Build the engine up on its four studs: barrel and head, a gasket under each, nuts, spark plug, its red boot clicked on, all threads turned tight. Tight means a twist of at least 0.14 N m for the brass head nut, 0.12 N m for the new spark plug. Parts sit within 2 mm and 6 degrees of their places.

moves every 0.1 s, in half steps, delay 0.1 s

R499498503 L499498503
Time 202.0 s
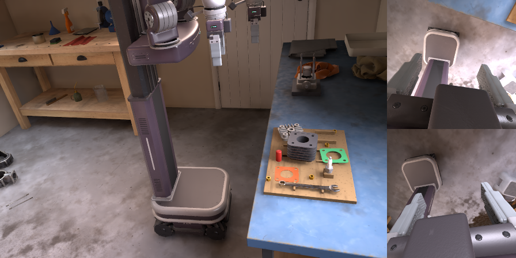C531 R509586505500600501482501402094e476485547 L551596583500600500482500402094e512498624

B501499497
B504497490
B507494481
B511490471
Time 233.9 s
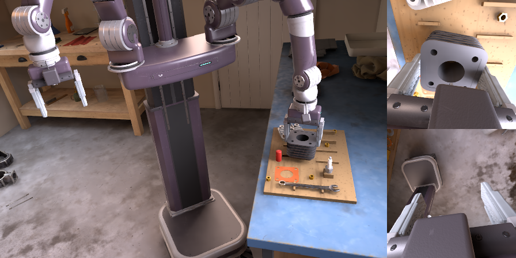C531 R401586443500600501407501462094e418485494 L571655475500600501591501458090e558533494

L515388554498498501500
L524404587
L531434608500496500500
L534456622502496499500
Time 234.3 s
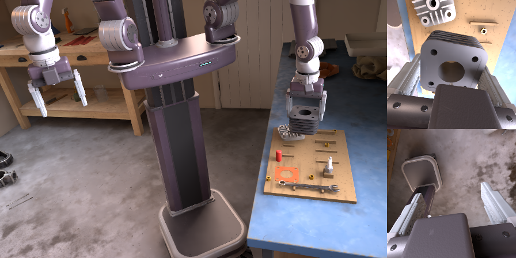C531 R401586443500600501407501462094e418485494 L575637488500600499591500459090e558515505

L537458618500496500500
L535458619500496500500
L534456622500496500500
L534454622
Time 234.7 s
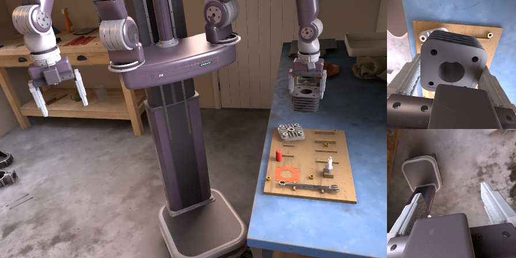C531 R401586443500600501407501462094e418485494 L584631513500600500592500461090e565507522

L534454620500496500500
L534456620
L535456619499496498500
L536456621499496498500
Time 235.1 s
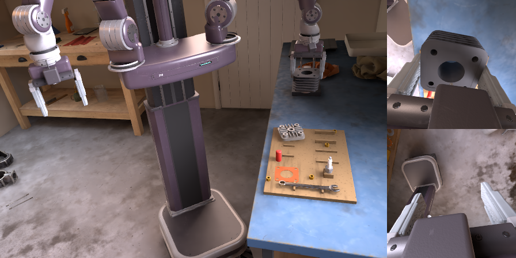C531 R401586444500600501407501462094e418485494 L592624538499600500593501463090e567502541

L536456621499496498500
L536454621499496498500
L536456621501496497500
L536462621501496497500
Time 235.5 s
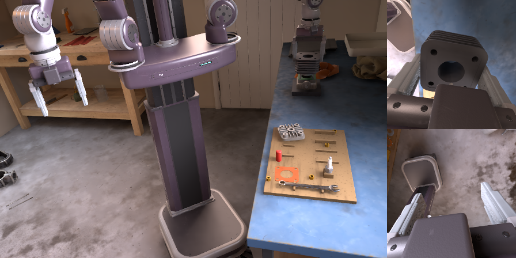C531 R401586444500600501407501462094e418485493 L600617563499600499594501466090e566499558

L537470618501496497500
L536478615501494497500
L535486613501494497500
L532494610501496497500
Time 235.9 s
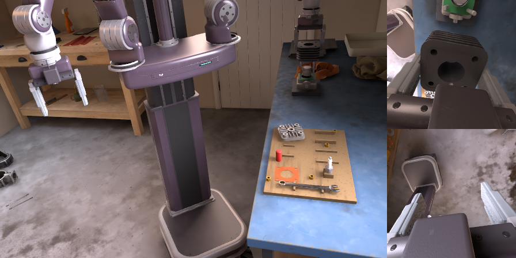C531 R401586444500600501407501462094e418485493 L608614587499600499595501469090e567501572

L532498603501496497500
L525504584501496497500
L518506564
L508502533
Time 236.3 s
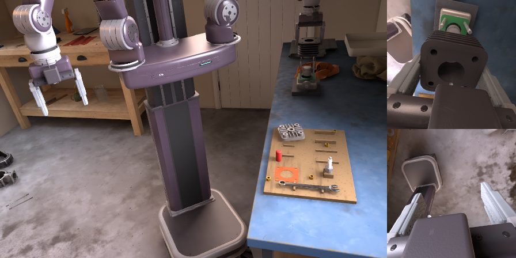C531 R401586444500600501407501462094e418485493 L614617607499600499596500471090e571509583

hold
L500484500
hold
hold
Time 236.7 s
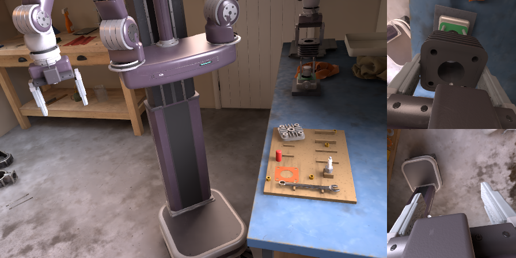C531 R401586444500600501407500462094e418485493 L615619610500600500596500471090e572512586

hold
hold
L497484497
hold
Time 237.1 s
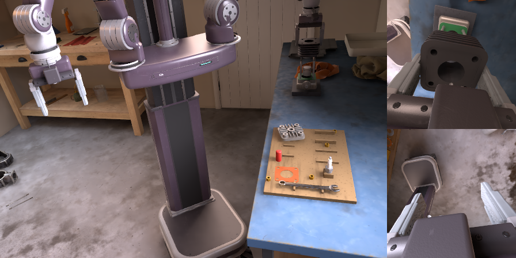C531 R401586444500600501407500462094e418485493 L615619610500600500596500471090e572512586

L495484498
hold
hold
L497492499
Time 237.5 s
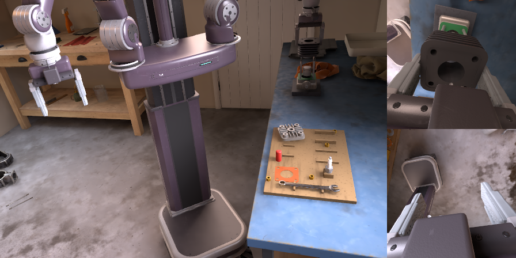C531 R401586444500600501407500462094e418485493 L615618610500600500596500471090e571511586

L497496499
L497500497
L497500499
hold
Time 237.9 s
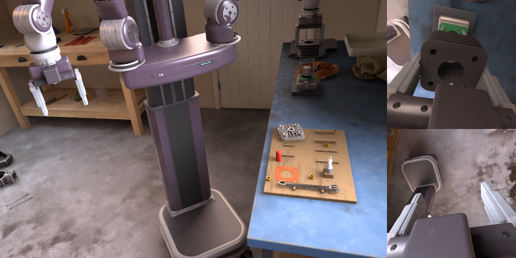C531 R401586444500600501407500462094e418485493 L615620609500600500596500471090e572512586

L496488499
hold
hold
hold
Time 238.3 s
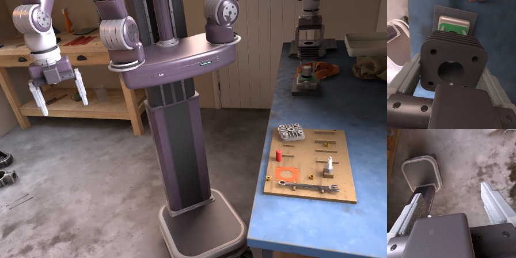C531 R401586444500600501407500462094e418485493 L615621610500600500596500471090e572513586

hold
hold
L497486497
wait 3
L496510499
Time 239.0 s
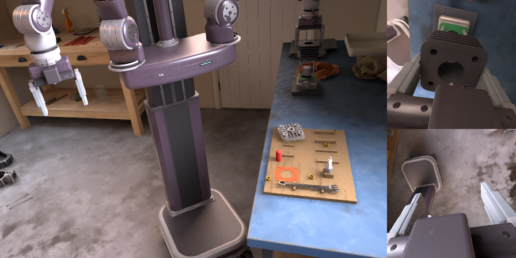C531 R401586444500600501407500462094e418485493 L615621609500600500596500471090e572513586

L496534499
L495554498
L497558497
L497558497
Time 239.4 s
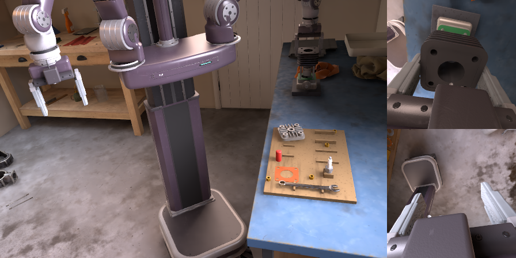C531 R401586444500600501407500462094e418485493 L615631609500600500596500471090e575518588

L497552497
L496538499
L496522499
L496504499
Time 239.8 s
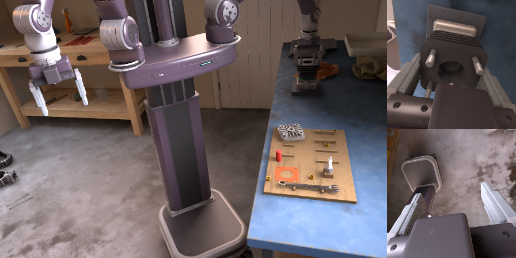C531 R401586444500600501407500462094e418485493 L615644609500600500596500471090e579528590

L497492497
hold
hold
hold
L497498499500500500510
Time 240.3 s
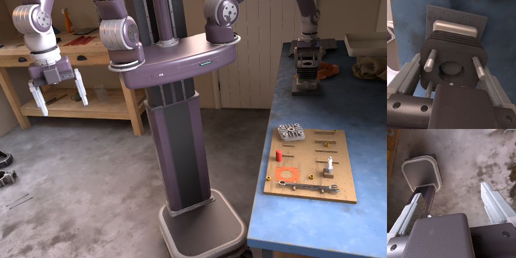C531 R401586444500600501407500462094e418485493 L615645609500600500596500471090e580530590

hold
hold
hold
L497496499
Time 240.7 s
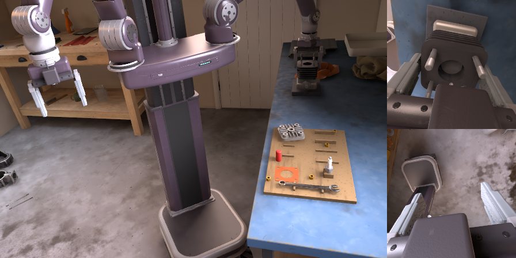C531 R401586444500600501407501462094e418485493 L615645609500600500596500471094e580530590

L497470499
L497440497
L493416487
L485414469500500500496
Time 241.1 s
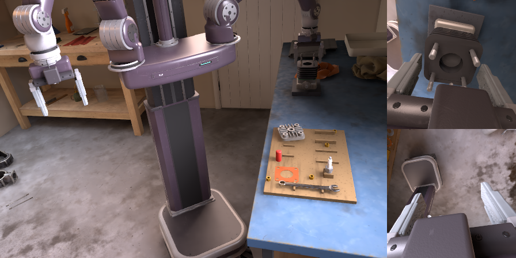C531 R401586444500600501407500462094e418485494 L615637609500600500596500471094e578526589

L472444432
L459480396
L453502379498498501500
L452508375
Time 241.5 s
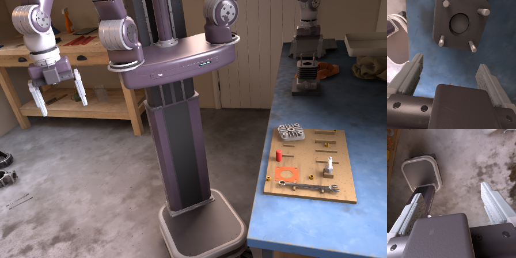C531 R401586444500600501407500462094e418485494 L608628593501600500596499472090e574512580

Re500502500 L450514376e510480433
L450518376
L451524377
L451526377
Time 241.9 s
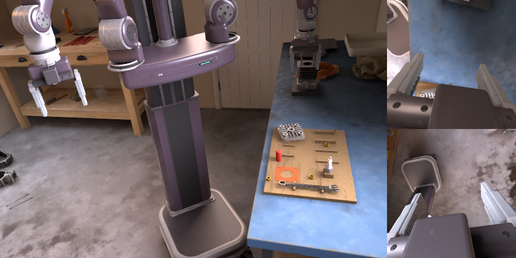C531 R401586444500600501407500462094e418485494 L598631568501600500596499472090e575508566

L451526377
L451524377
L451524379
L453524379
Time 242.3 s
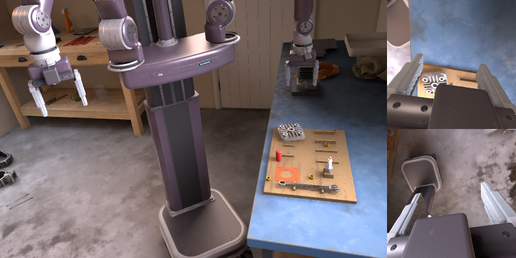C531 R401586443500600501407500462094e418485494 L587637542501600500596499472090e577510547

L455522378
L457520377498498501500
L457520377
L459522379
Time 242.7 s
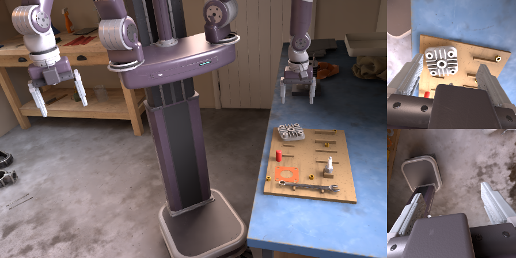C531 R401586443500600501407500462094e418485494 L577643517501600500596500473090e571516524

L465520387
L468516397
L466516397
L460520387
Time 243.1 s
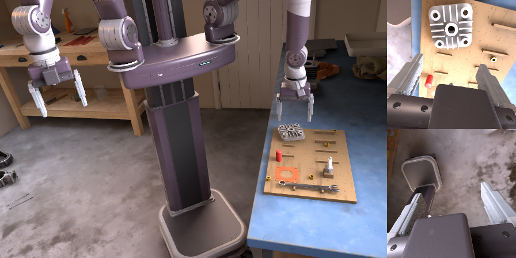C531 R401586443500600501407501462094e418485494 L568648495500600500596500473090e563521504

L457522377500500500500
L457522373
L460528380
L459544396
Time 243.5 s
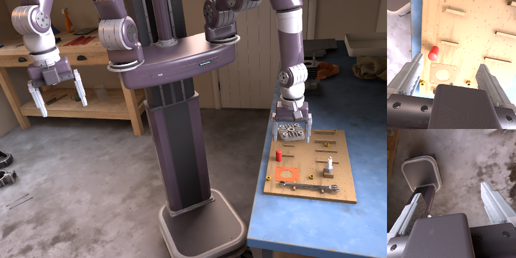C531 R401586443500600501407501462094e418485494 L559653470500600500596500473090e551527490

L466552416498500501500
L476556443
L486544467
L495524485
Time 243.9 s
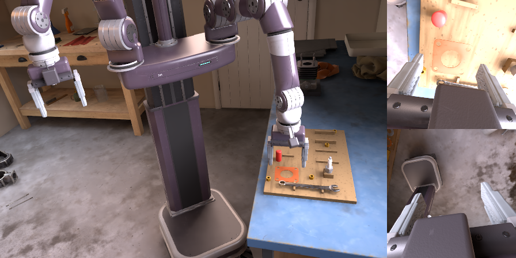C531 R401586443500600501407501462094e418485494 L553663455500600501596500474090e543541481

hold
hold
hold
hold
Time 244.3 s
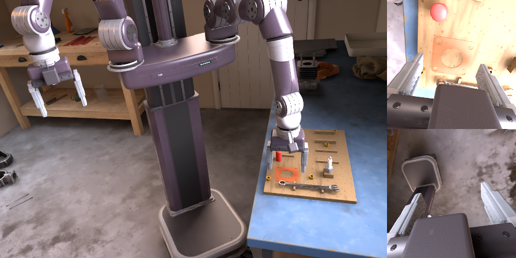C531 R401586443500600501407501462094e418485494 L552665453500600500596500473090e542544480

hold
L501500504
L504500505
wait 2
L499500503500500500490
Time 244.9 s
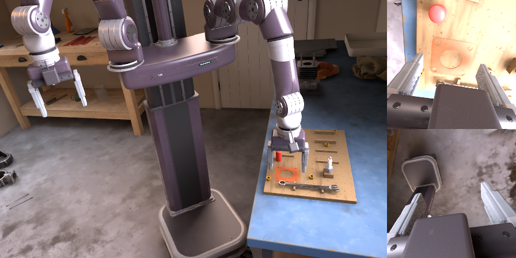C531 R401586443500600501407501462094e418485494 L553665454500600500596500473090e543544480

L499512503
L498524501500498500500
L500528500
L501524502
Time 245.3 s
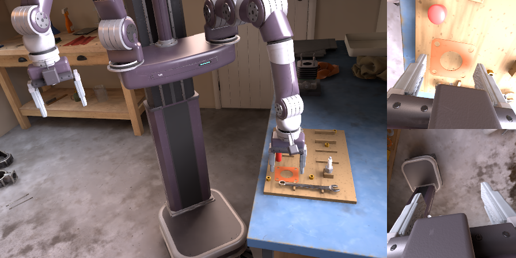C531 R401586443500600501407501462094e418485494 L552668453500600500597500474080e543547480

hold
L499502503
hold
L501500502500500500491
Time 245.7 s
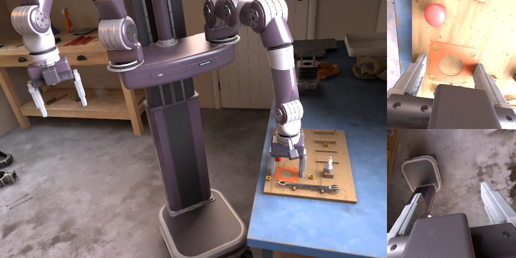C531 R401586443500600501407501462094e418485494 L552671453500600500597500474080e543550480

hold
hold
L501500502500500500496
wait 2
L501468502
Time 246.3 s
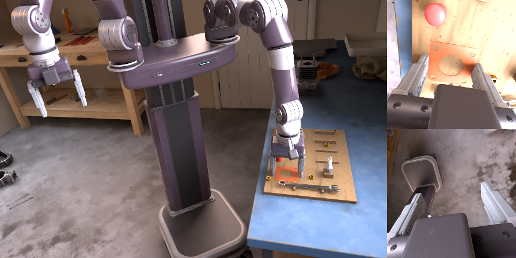C531 R401586443500600501407501462094e418485494 L552671453500600500597500474073e543550480

L503434508
L512412534
L523410566
L536430597
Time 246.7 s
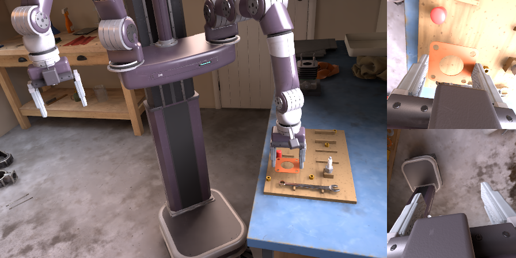C531 R401586443500600501407501462094e418485494 L553660456500600499597499474073e544539482

L544452618
L547466628
L548468630503502501500
L548468630
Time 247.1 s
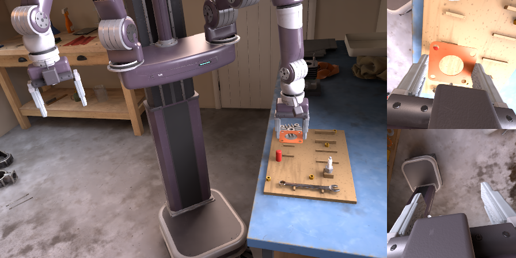C531 R401586443500600501407501462094e418485494 L562649478500600499597500474073e553524493

L548466630
Re500498500 L548466630500500500500e552466600
L550466629
L551464626
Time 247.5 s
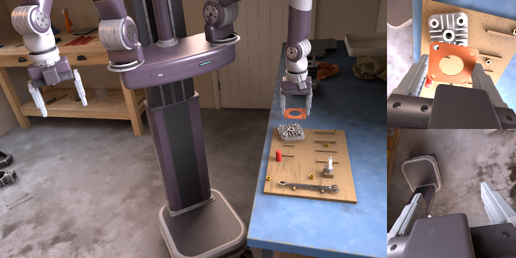C531 R401586443500600501407501462094e418485494 L573643505500600499596499473073e567516510

L551462626
L553462626
L555462625
L555462625
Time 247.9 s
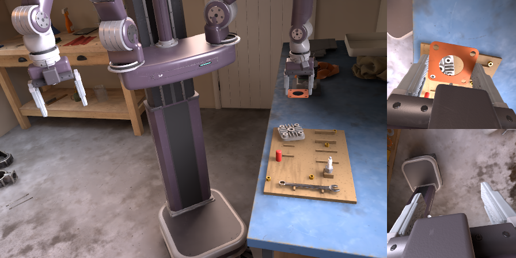C531 R401586443500600501407501462094e418485494 L583636531501600499596499473073e575510534

L555460627
L555462627500502500500
L548468630
L548472630
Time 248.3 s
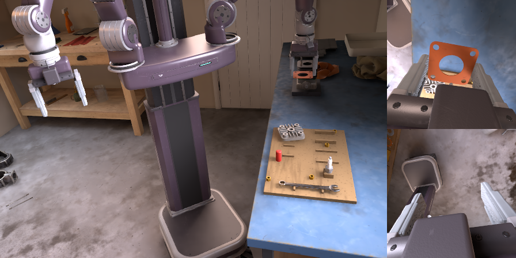C531 R401586443500600501407501462094e418485494 L594629557500600499596500473073e575505557

L547478628502500499500
L546488624
L544496620
L543504616
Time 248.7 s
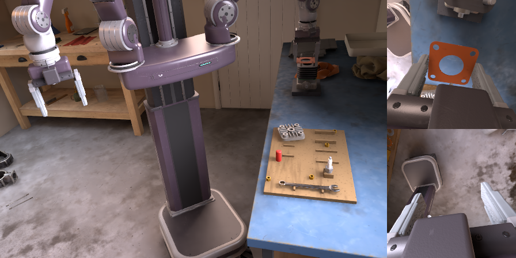C531 R401586444500600501407501462094e418485494 L604625583500600499596500472073e573506573

L541510611502502499500
L534518592
L526522567
L513514538
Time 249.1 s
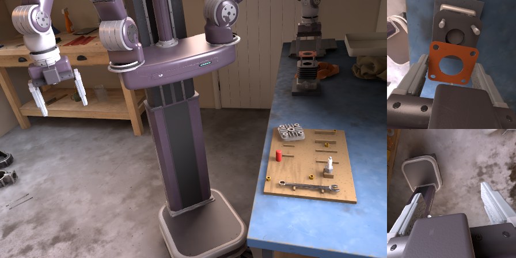C531 R401586444500600501407501462094e418485494 L613627605500600499596500472073e575515586

hold
hold
hold
hold
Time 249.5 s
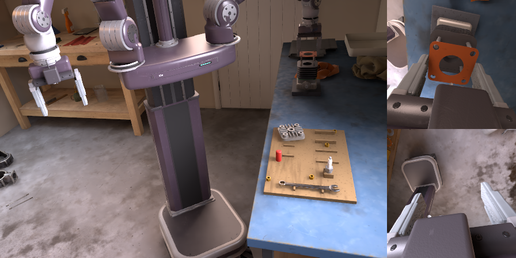C531 R401586444500600501407501462094e418485494 L615629610500600500596500472073e576518588

hold
hold
L497498499
L497498497
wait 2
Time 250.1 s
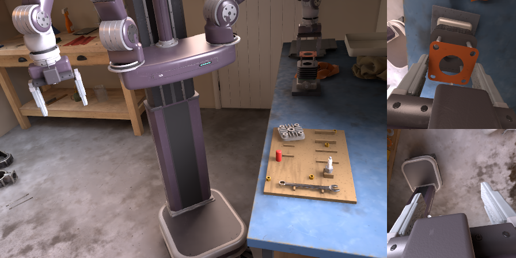C531 R401586444500600501407501462094e418485494 L615629610500600500596500472073e576518588

hold
L500502500
L497506499499500498500
L497510499
L497508499
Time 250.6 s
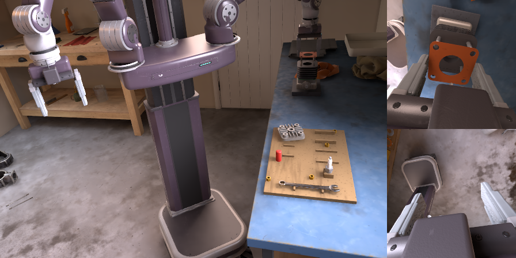C531 R401586444500600501407501462094e418485494 L615630609500600500596499471073e576519588

L500504500
hold
hold
L497498499
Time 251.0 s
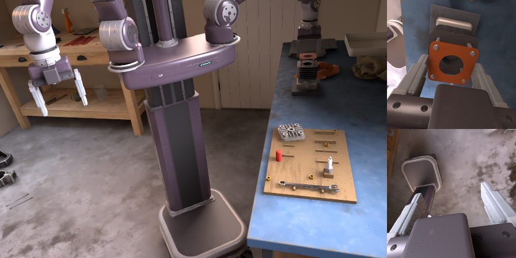C531 R401586444500600501407501462094e418485494 L615632609501600499596499471073e577520589

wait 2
L499518498
L499540498
L497544499
L498532501
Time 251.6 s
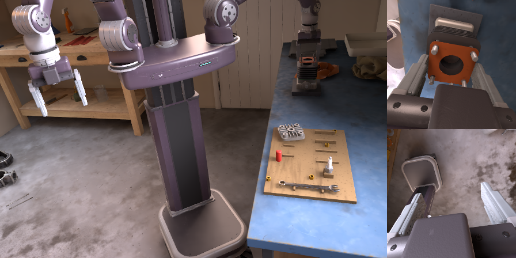C531 R401586444500600501407501462094e418485494 L615637609501600499596499471073e578523590

L498516501
hold
hold
hold
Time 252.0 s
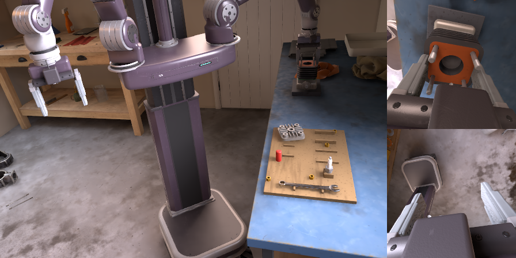C531 R401586444500600501407501462094e418485494 L615641610501600499596499471073e579526590

L499498498500500500511
hold
hold
hold
L498492501
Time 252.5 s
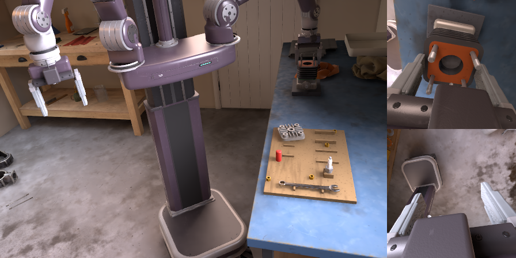C531 R401586444500600501407501462094e418485494 L615641609501600499596499471084e580526590

L498466501
L495438493500498500510
L482436460500496500500
L466452423500494500500
